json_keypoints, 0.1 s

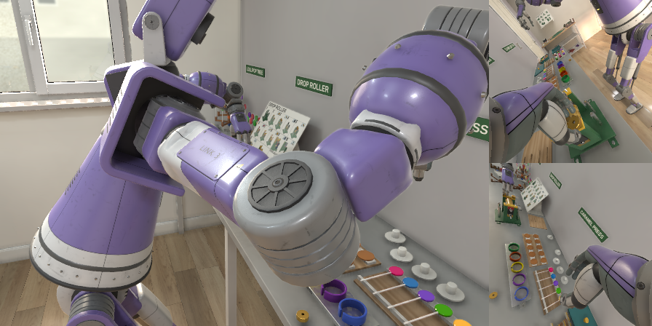R 422 -349 394, 1 0 -100, 76 64 0, 37, tips 15 21 124, 23 73 125, 6 73 125, -10 40 66. L 378 421 185, -1 1 -100, -4 100 1, 34, tips 15 -22 124, 24 -71 125, 6 -71 125, -10 -41 63. Base. Camera -26 -740 592, 32 88 -35, 94 -34 1
{"right": {"points": [421.2, -348.3, 513.9, 400.0, -367.1, 393.8, 443.7, -330.2, 393.9], "thumb": [14.6, 20.9, 124.3], "index": [23.5, 73.2, 125.3], "middle": [5.8, 73.0, 124.8], "ring": [-9.8, 40.3, 66.0]}, "left": {"points": [378.9, 420.6, 304.9, 376.7, 448.1, 185.1, 379.0, 394.2, 184.8], "thumb": [15.0, -22.2, 124.5], "index": [23.8, -71.0, 125.4], "middle": [6.1, -71.3, 125.0], "ring": [-9.9, -41.0, 63.5]}, "base": [0.0, 0.0, 0.000]}

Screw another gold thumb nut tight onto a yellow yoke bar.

{"right": {"points": [421.2, -348.3, 513.7, 399.9, -367.3, 393.7, 443.8, -330.2, 393.8], "thumb": [14.7, 21.2, 124.3], "index": [23.4, 72.5, 125.2], "middle": [5.8, 73.5, 124.9], "ring": [-9.8, 40.2, 65.8]}, "left": {"points": [377.3, 420.6, 305.2, 362.3, 443.4, 185.2, 391.0, 397.5, 185.1], "thumb": [15.1, -22.0, 124.4], "index": [23.8, -70.7, 125.4], "middle": [6.6, -71.6, 125.0], "ring": [-9.9, -40.8, 65.0]}, "base": [0.1, 0.1, 0.000]}
